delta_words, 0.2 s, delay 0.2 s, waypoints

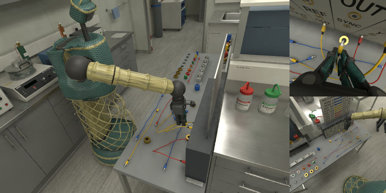R 122 757 735, 10 99 -4, -42 1 -91, 11. Camera 875, -7 60 80, 99 12 0

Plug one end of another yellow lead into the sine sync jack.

R right 4 down 4 near 2 tipaway 0 close 11
